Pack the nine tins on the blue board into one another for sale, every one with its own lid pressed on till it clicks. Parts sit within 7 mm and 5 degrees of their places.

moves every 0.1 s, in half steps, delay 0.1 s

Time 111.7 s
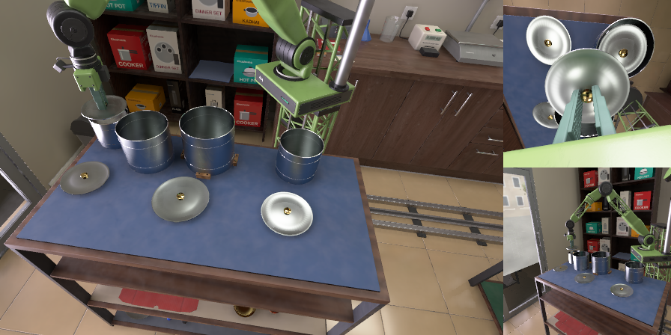C546 R387631427500600500480501598018e459492478

hold
hold
hold
hold
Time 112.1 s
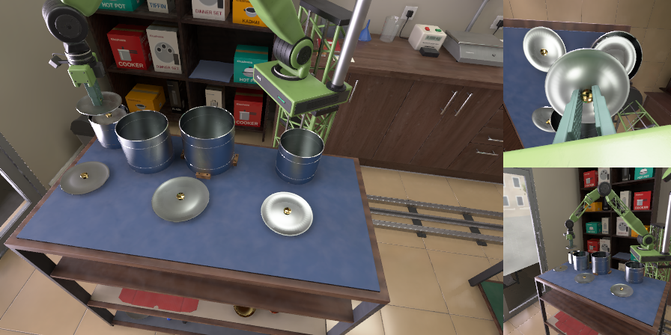C546 R384631430500600500482500598018e456492480

hold
R501496498
R501494498
R502508494
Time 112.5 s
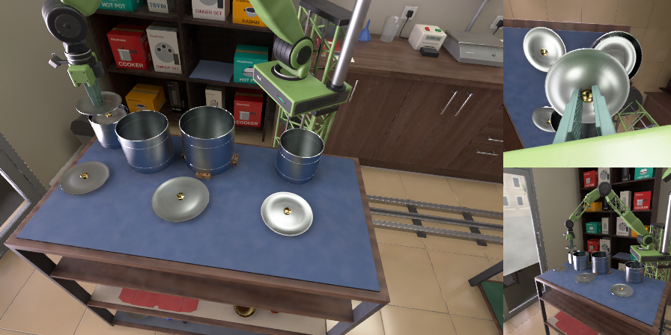C546 R384631430500600500482500598018e456492480

R502528492
R502534492
R504524495
R503512497
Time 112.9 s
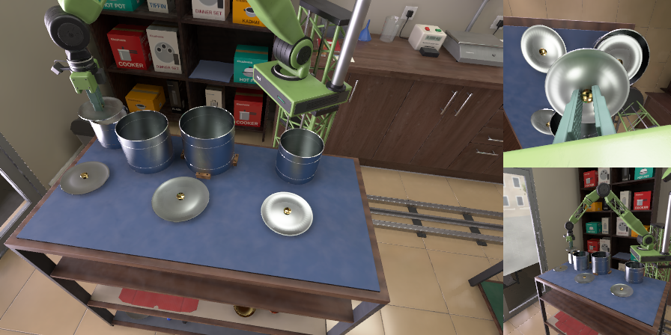C546 R384636429500600500482500598018e455494478

hold
hold
hold
hold
hold
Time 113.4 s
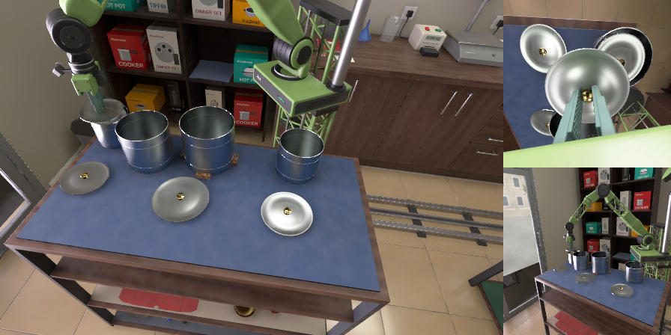C546 R385637428500600500482500598018e454495478

R502500501
R503500499
hold
hold
hold
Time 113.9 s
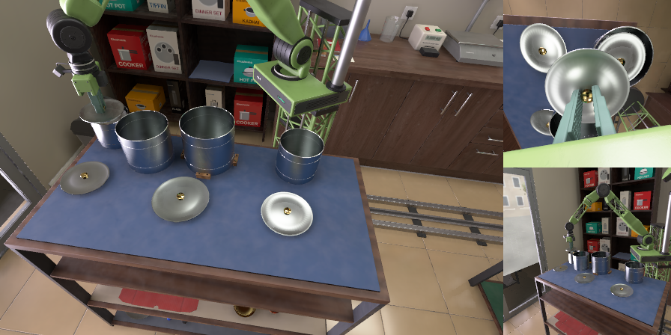C546 R385637428500600500482500598018e455495478

R494500511
R490500526
R480500548
R474500563
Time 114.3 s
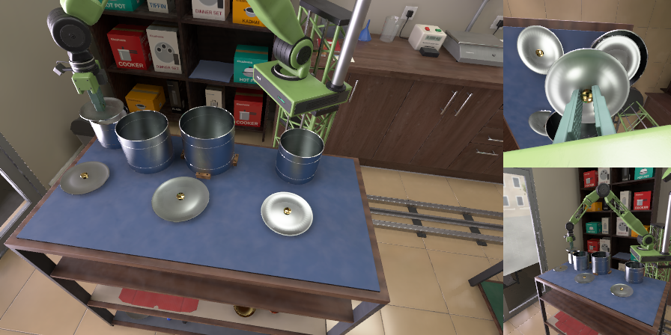C546 R383637432500600500482500598018e454495479

R472506567
R475514557
R484524537
R491530520
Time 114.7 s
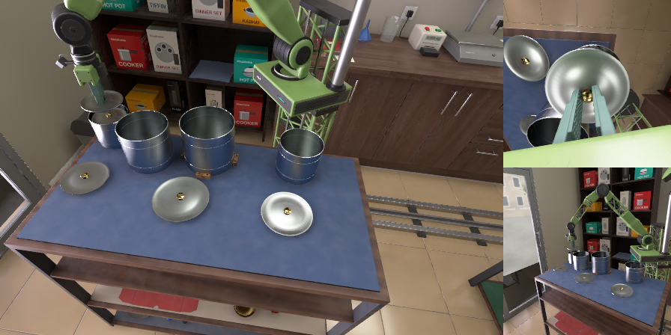C546 R378639445500600500482500598018e450494486

R497532510
R499532504
R500534500
R500534500
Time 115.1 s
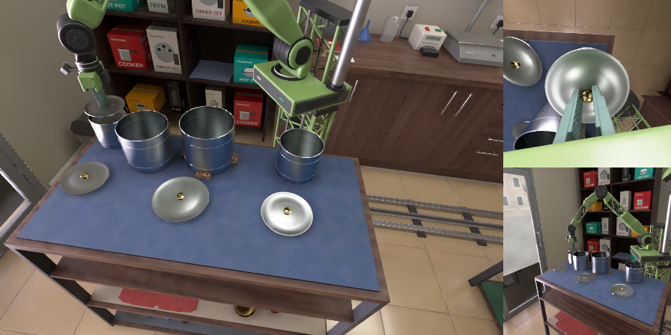C546 R377646447500600500482500598018e446497486

R500528500
R500522500
R501522498
R500524500
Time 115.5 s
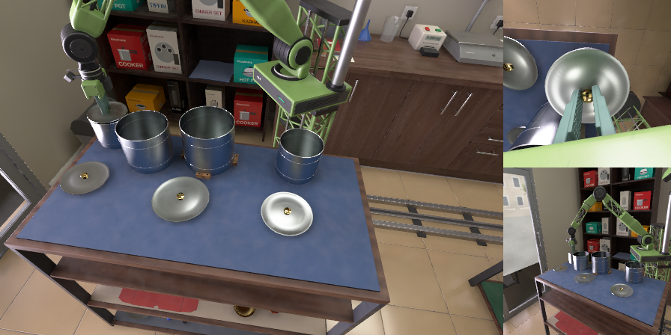C546 R377652447500600500482500598018e443501485

R500524500
R498532499
R498534499
hold
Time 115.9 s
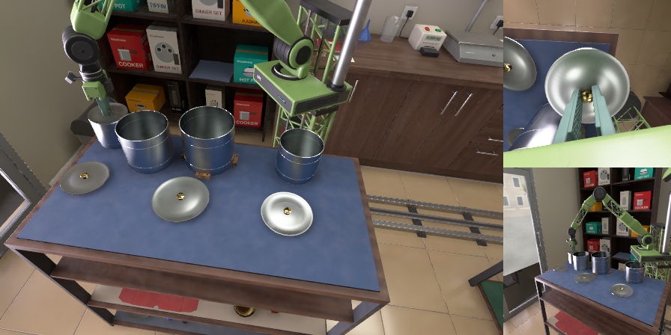C546 R377653447500600500482500598018e442502484

hold
R498522499
R498508499
R498480499
R498448499
R500410500
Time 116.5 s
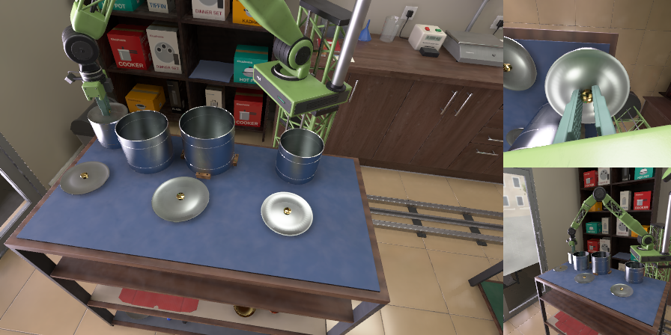C546 R377652447500600500482500598018e443501484

R502388501
R500380500
R500382500
R508388501
